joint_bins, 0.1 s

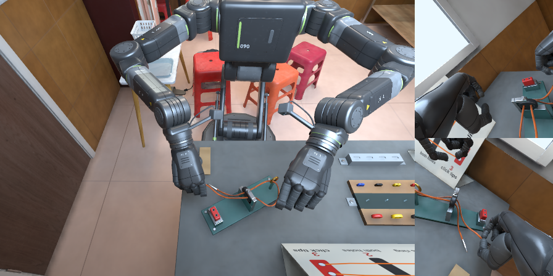R joints 92 39 -81 82 71 -53 35, 660 -146 42, 5 20 -98, 96 25 10, 0, tips 18 38 107, 19 51 108, 7 44 66, -10 41 59, -21 41 53. L joints 99 27 -86 75 60 -37 34, 717 38 129, 38 -22 -90, -79 43 -44, 6, tips 17 -32 107, 18 -62 108, 6 -43 74, -10 -40 66, -21 -39 60. Torso joints 201. Base. Camera 903 -95 593, -60 -8 -80, -10 99 -2

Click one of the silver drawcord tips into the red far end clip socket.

127 128 130 128 126 128 142 0 128 128 128 128 128 128 128 128 129 128 128 128 128 128 128 128 128 128 128 128 128 128 17 128 128 128 128 128 128 128 128 128 128 128 128 128 128 128 128 128 128 128
